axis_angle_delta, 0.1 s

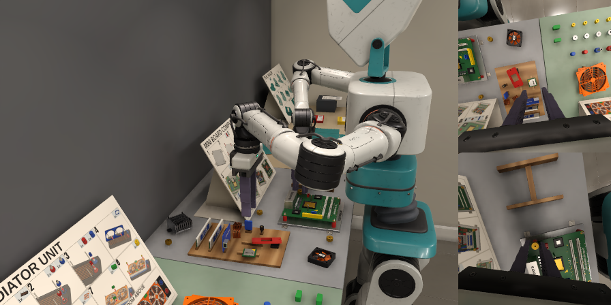R 295 -79 51, 0 0 -100, -92 39 0, 27. L 370 310 167, 0 0 -100, 0 100 0, 40. Base. Camera 82 1303 722, 30 -88 -36, -95 -31 -3

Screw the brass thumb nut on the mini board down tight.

right position: 0.0 0.0 0.0; rotation: -0.01 -0.03 1.00 17.0; gripper: 1.4
left position: 0.0 0.0 0.1
